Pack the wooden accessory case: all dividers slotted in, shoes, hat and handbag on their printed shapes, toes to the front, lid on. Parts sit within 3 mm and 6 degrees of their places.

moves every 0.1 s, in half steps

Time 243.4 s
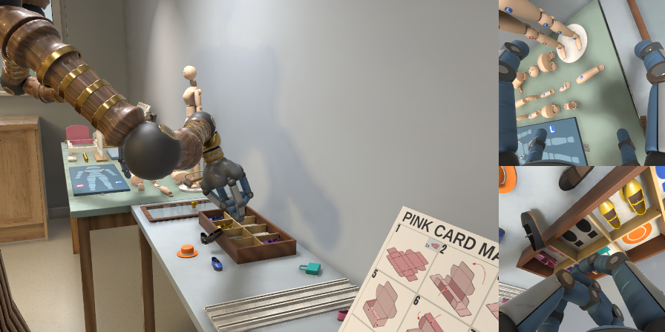C512 R494604565537593495583469546000t500535615i507500673m499492640r493500673e455538465 L404579683538578549570510430195t500610679i610500679m500390679r390500679e282511689

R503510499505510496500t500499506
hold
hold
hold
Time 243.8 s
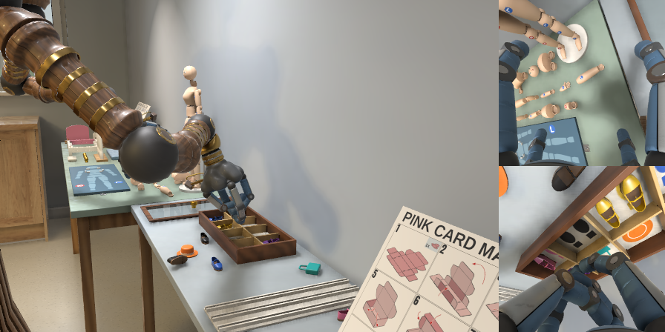C512 R494605565538592495585467541000t500535614i507500673m500492640r493500673e453540465 L404579683538578549570510430195t500610679i610500679m500390679r390500679e282511689

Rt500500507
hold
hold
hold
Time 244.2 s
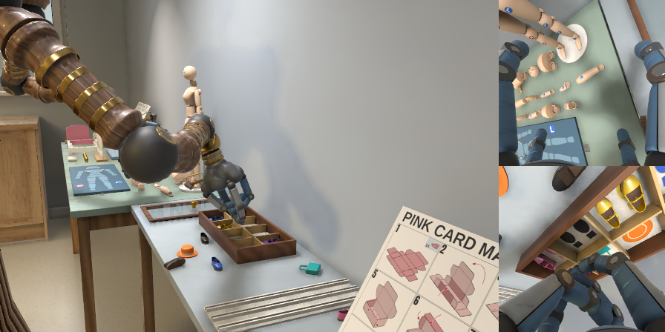C512 R494605565539592495585467542000t500535615i507500673m500493640r493500673e453540465 L404579683538578549570510430195t500610679i610500679m500390679r390500679e282511689

hold
Rt500499506
R499498495499496502500
R496498488498488503500
R491498476499476506500
